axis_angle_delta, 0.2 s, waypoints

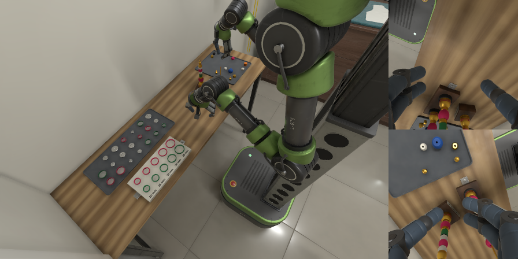R 459 -168 1025, 1 1 -100, -95 32 0, 25, tips 0 -22 146, 12 20 147, -12 20 147. L 376 144 936, 10 -26 -96, 93 37 0, 71, tips 0 45 145, 12 -43 146, -12 -43 147. Base. Camera 29 603 1629, 38 -42 -82, -82 -57 -8

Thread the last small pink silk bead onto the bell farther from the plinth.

right position: 1.3 -7.0 -2.5; rotation: -0.13 0.01 -0.99 5.3; gripper: 2.5; thumb: 0.0 0.1 0.0; index: 0.0 0.0 0.0; middle: 0.0 -0.1 0.0
left position: 0.0 0.0 0.0; rotation: 1.00 0.07 -0.02 0.1; gripper: 7.2; thumb: 0.0 0.0 0.0; index: 0.0 0.0 0.0; middle: 0.0 0.0 0.0
base: 0.0 0.0 0.0
